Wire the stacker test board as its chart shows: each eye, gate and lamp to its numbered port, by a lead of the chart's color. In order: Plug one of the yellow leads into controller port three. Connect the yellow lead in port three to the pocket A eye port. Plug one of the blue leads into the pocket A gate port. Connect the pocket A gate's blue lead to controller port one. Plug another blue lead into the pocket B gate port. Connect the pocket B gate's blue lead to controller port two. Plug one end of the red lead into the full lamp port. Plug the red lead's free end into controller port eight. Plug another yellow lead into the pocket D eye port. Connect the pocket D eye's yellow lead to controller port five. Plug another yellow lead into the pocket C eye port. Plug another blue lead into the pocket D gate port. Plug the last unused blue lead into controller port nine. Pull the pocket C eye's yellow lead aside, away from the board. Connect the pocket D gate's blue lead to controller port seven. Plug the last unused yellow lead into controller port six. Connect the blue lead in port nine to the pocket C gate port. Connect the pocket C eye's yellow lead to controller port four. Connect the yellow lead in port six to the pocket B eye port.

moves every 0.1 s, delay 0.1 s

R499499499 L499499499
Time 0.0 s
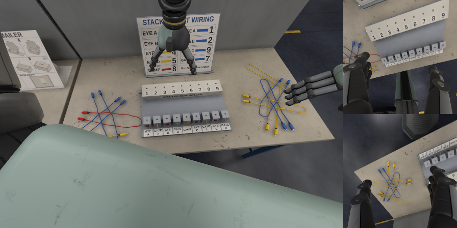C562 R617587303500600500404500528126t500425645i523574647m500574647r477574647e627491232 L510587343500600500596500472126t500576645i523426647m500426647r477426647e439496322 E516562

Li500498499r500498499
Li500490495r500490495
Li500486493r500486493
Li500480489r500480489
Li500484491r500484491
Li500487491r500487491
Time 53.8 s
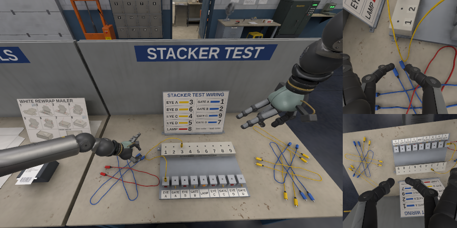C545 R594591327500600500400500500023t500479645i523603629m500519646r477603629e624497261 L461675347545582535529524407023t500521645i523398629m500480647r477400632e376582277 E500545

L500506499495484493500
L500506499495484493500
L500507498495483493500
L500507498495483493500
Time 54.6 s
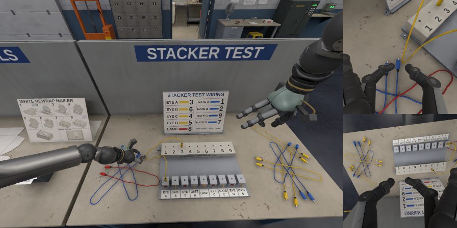C545 R594591327500600500400500500023t500479645i523603629m500519646r477603629e624497261 L461682347543579544572500430023t500521645i523398629m500480647r477400632e377588274 E500545

L500505498499496498500
L500501500
hold
hold
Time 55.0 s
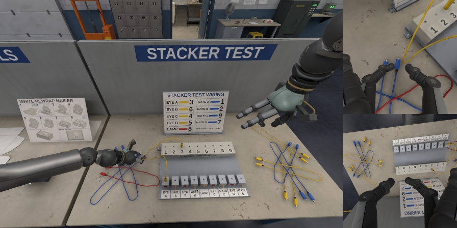C545 R594591327500600500400500500023t500479645i523603629m500519646r477603629e624497261 L461684347542579545575497434023t500521645i523398629m500480647r477400632e377589274 E500545

hold
L499510501500504500500
L499520503500507500500
L499521503500506500500
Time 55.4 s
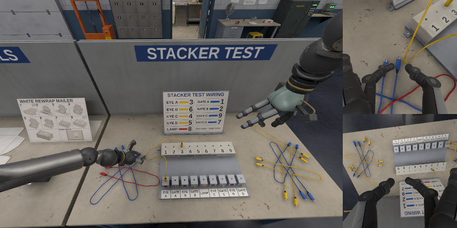C545 R594591327500600500400500500023t500479645i523603629m500519646r477603629e624497261 L461687348544579543573497432023t500521645i523398629m500480647r477400632e378590275 E500545

L499518502500504500500
L500515500
L501512498
L499508498r500495496
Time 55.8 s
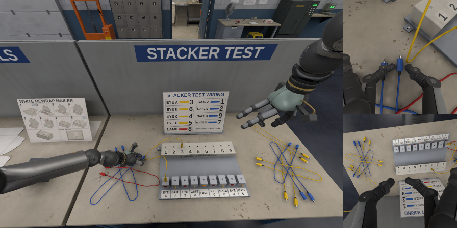C545 R594591327500600500400500500023t500479645i523603629m500519646r477603629e624497261 L461695349546578541569497428020t500521645i523398629m500484646r477400631e381594277 E500545

Lm500496501r500495496
Lr500494495
Lm500496502r500500499
Lm500495502r500502501
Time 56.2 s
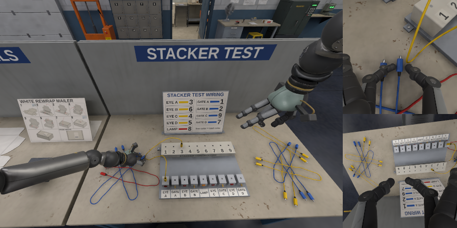C545 R594591327500600500400500500023t500479645i523603629m500519646r477603629e624497262 L461695350546578542569498428020t500521645i523398629m500484646r477396627e381594277 E500545

Lm500494502
hold
Lm500493502r500500501
Lt500497500m500498502
Lt500494500m500503501
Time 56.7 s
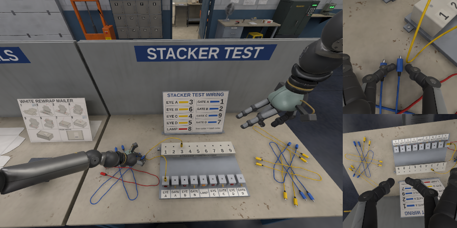C545 R594591327500600500400500500023t500479645i523603629m500519646r477603629e624497262 L461695350545578542569498428020t500521645i523398629m500483646r477397628e381594277 E500545

hold
Lt500494500m500504500
Lt500494499m500504500
L498506497t500496498m500504498
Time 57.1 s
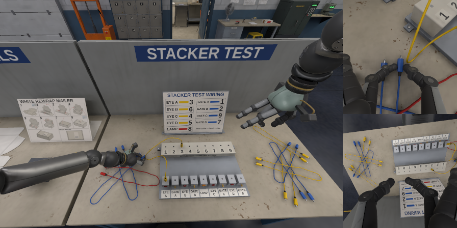C545 R594591327500600500400500500023t500479645i523603629m500519646r477603629e624497262 L461695350546578542569498428011t500516645i523398629m500487646r477398629e381594277 E500545

Lt500490496i500505504m500514494r500503502
L498506498499500500500t500485493i500506505m500522489r500506505
Lt500483492i500506505m500522489r500507506
Lt500482492i500506505m500522489
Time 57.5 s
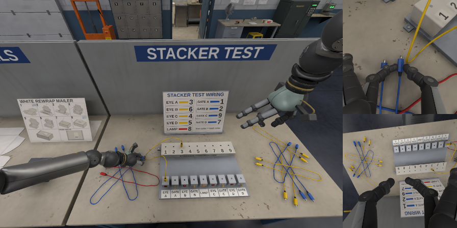C545 R594591327500600500400500500023t500479645i523603629m500519646r477603629e624497262 L461695350546578542569498428008t500515645i523403633m500490645r477399631e381594277 E500545

Li500506505
Li500507505r500508506
Li500507504r500508507
Li500506504
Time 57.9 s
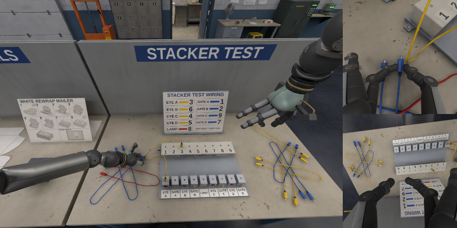C545 R594591327500600500400500500023t500479645i523603629m500519646r477603629e624497262 L461695350546578542569498428008t500515645i523409638m500490645r477400632e381594277 E500545

Li500507504r500506505e502507496
Li500507504e502514490
Li500505502e503518486
L499506498i500503502r500508506e505519485
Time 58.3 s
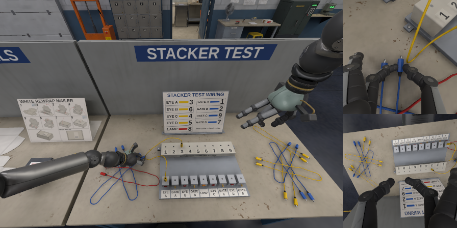C545 R594591327500600500400500500023t500479645i523603629m500519646r477603629e624497262 L461695350545578542569498428008t500515645i523417643m500490645r477401632e381596275 E500545

Li500503501r500509507e506519485
Li500504502r500508506e507520485
L500505498i500502501e508520485
Li500502501e509521485
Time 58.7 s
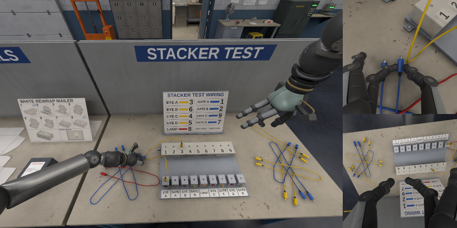C545 R594591327500600500400500500023t500479645i523603629m500519646r477603629e624497262 L461695350545579542570498428008t500515645i523421645m500490645r477401632e383604268 E500545

Le510521486
L500505498i500501500r500506505e512521485
L500505498499501499500e515521486
L501505499e516522486
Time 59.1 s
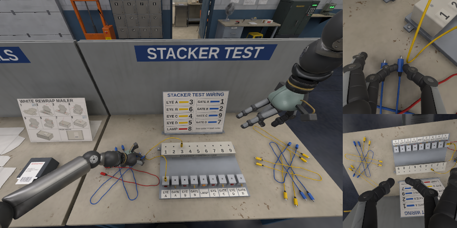C545 R594591327500600500400500500023t500479645i523603629m500519646r477603629e624497262 L461695350545579542569498428008t500514645i523422645m500489645r477401632e388614259 E500545

Lr500508506e518522486
Le520522487
Le522521487
L501504499e524521488
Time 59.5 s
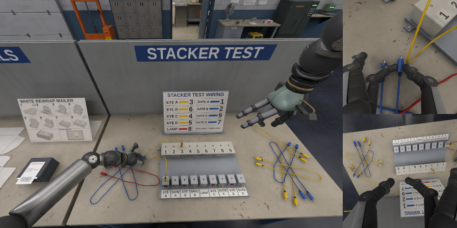C545 R594591327500600500400500500023t500479645i523603629m500519646r477603629e624497262 L461695350545579542569498428008t500514645i523422645m500489645r477401633e395623253 E500545

Lr500506505e527521489
L501504500e528520490
Le530519492
Lr500508506e531518493
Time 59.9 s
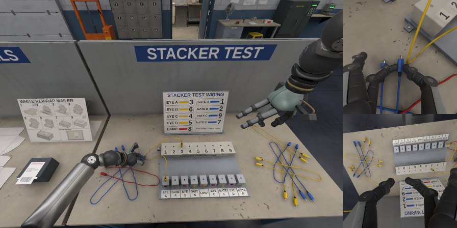C545 R594591327500600500400500500023t500479645i523603629m500519646r477603629e624497262 L461695350545579542570498428008t500514644i523422645m500489645r477401633e406631247 E500545

L501503500e533517495
Le534515497
L501500499499501499500e529511499
L502493498500502500500e516505500
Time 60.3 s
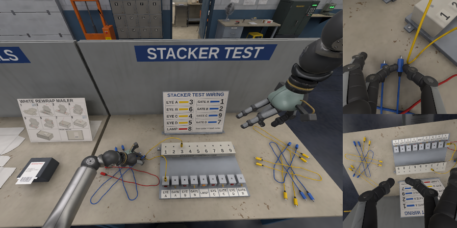C545 R594591327500600500400500500023t500479645i523603629m500519646r477603629e624497262 L461695349545579542570498428008t500514645i523422645m500489645r477402633e416636245 E500545

L503485498502504501500
L503479497505507504500t500485494i500501500m500521490r500507505
L505478494508510506500t500490496m500514494r500507504
L506480493510512508500t500493497m500509496
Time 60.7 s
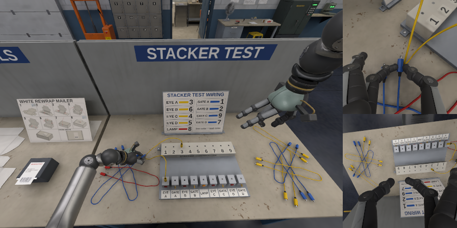C545 R594591327500600500400500500023t500479645i523603629m500519646r477603629e624497261 L463688347545578543562508422008t500515645i523423645m500489646r477411640e418637242 E500545

L507482493510512509500
L509483492510512509500m500510496r500504502
L509484492511512509500r500505502
L510485492511512509500
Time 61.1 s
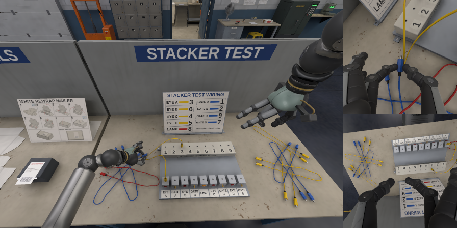C545 R594591327500600500400500500023t500479645i523603629m500519646r477603629e624497262 L466681345542577548544528415009t500515645i523423645m500488646r477417643e415636238 E500545

L510485491510512510500r500504502
L510485491510513510500r500503502
L510485491510512510500
L510485491510512511500
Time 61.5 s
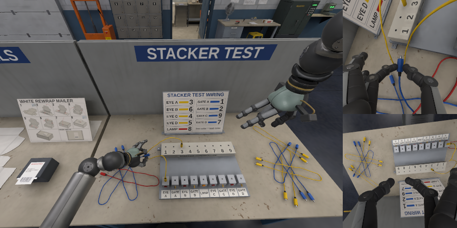C545 R594591327500600500400500500023t500479645i523603629m500519646r477603629e624497262 L470674342539576552523547414009t500515645i523423645m500488646r477421645e412635235 E500545

L510485491510512511500
L510486491509512510500
L510486490509512511500
L511486490510512511500
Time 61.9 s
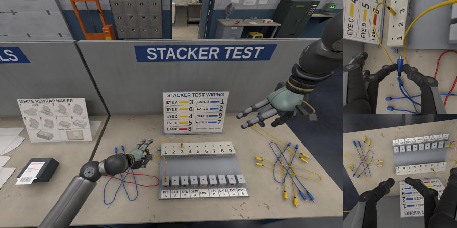C545 R594591327500600500400500500023t500479645i523603629m500519646r477603629e624497262 L475668338536575556498560420009t500515645i523423645m500488646r477422646e409633233 E500545

L512488489509511511500
L512489489509511512500
L513490489509511512500
L514492488509512512500
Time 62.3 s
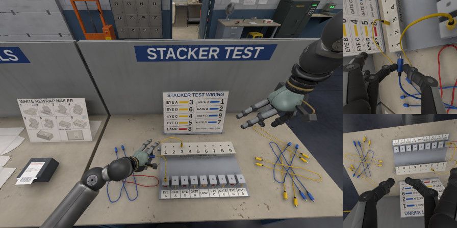C545 R594591327500600500400500500023t500479645i523603629m500519646r477603629e624497262 L480664335533573560477568430009t500515645i523423645m500488646r477422646e407632231 E500545

L514494487509512512500
L515496487509511513500
L514498487508511513500
L514498487508511513500
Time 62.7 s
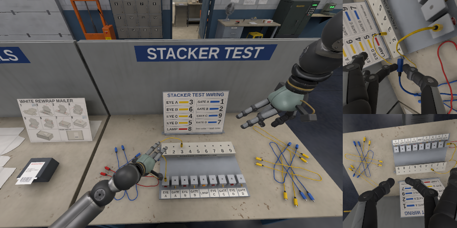C545 R594591327500600500400500500023t500479645i523603629m500519646r477603629e624497262 L486662330530571563453569445009t500515645i523423645m500488646r477422646e404630231 E500545

L514499487509511513500
L514500488508510513500
L514500488508510514500
L514500487508511514500r500499499
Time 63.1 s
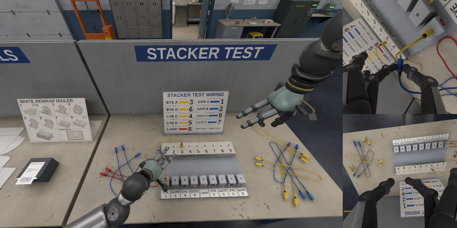C545 R594591327500600500400500500023t500479645i523603629m500519646r477603629e624497262 L494661324527569568430562465009t500515645i523423645m500488646r477422646e405631239 E500545

L514500487508511514500t500491497i500499500m500513495
L514500487507510514500t500492497m500511496r500500499
L514500487507510515500r500501500
L514500487507510515500m500510496e534514492
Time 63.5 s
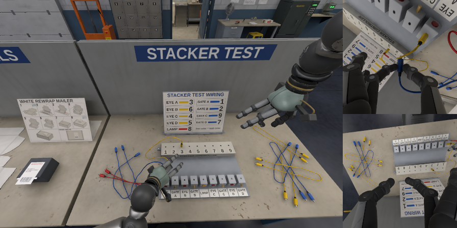C545 R594591327500600500400500500023t500479645i523603629m500519646r477603629e624497262 L500661319524567571416550481009t500515645i523422645m500489646r477422645e412635241 E500545

L514500488507510515500e535513479
L515501488507510515500e535510469
L515503488507510515500e533507466
L513506488507510515500e528503467
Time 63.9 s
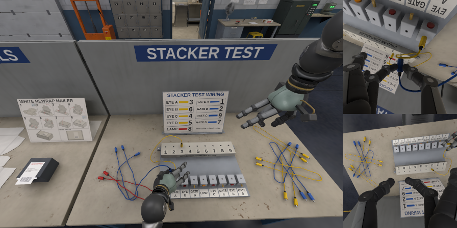C545 R594591327500600500400500500023t500479645i523603629m500519646r477603629e624497262 L506662314520564574405531499009t500515645i523422645m500488646r477423645e426640233 E500545

L511510490506509515500e522500470
L508514492506509515500e514499479
L505517494505508513500e504499492
L502518497504506509500
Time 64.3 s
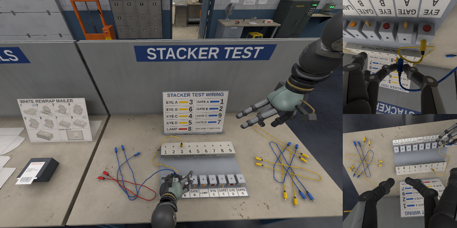C545 R593591327500600500400500500023t500479645i523603629m500519646r477603629e623497262 L510667311516562577401508514009t500515645i523422645m500488646r477423645e435640221 E500545

L501515498503504506500
L499508498
hold
hold
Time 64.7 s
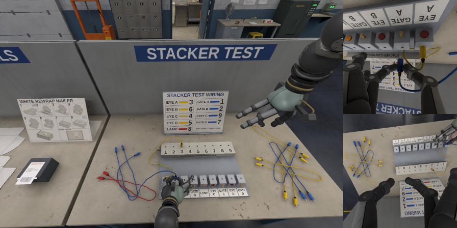C545 R594591327500600500400500500023t500479645i523603629m500519646r477603629e624497262 L511673310515560578402500519009t500515645i523422645m500488646r477423645e435640221 E500545

hold
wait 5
L499500499
hold
hold
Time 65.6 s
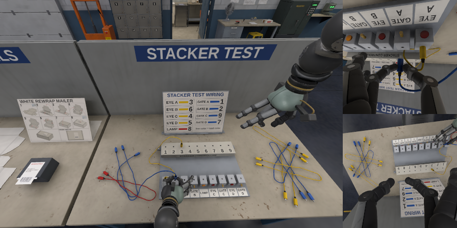C545 R594591327500600500400500500023t500479645i523603629m500519646r477603629e624497262 L511673311515561578402500519009t500515645i523422645m500488646r477423645e434640221 E500545

hold
L498505501499500500500
L497511502498500500500
L497512502
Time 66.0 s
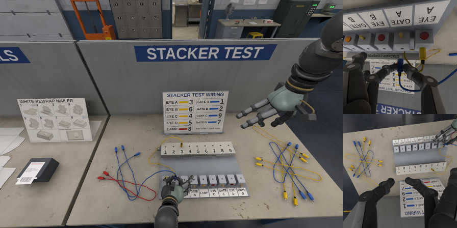C545 R594591327500600500400500500023t500479645i523603629m500519646r477603629e624497262 L511675311515562577402500519009t500515645i523422645m500488646r477423645e434640222 E500545

L497510500
L498508499
L499506499
hold
